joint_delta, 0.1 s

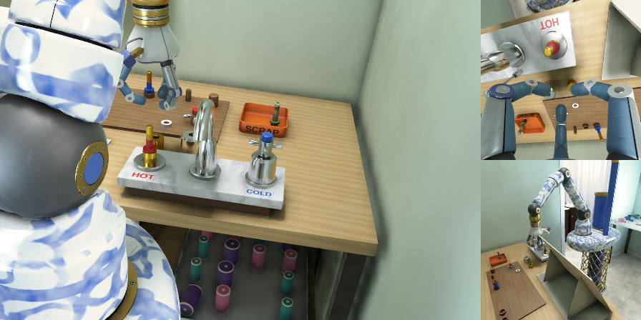R joints 13 27 20 106 -16 48 -31, 508 16 986, 2 -5 -100, 67 74 -3, 35, tips 0 -26 132, 22 12 132, -22 13 132. Torso joints 582. Base. Camera -282 -191 1372, 85 4 -52, 11 -99 10

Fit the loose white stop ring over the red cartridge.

R480590491375495535502501t500500500i500500500m500500500 B500500500
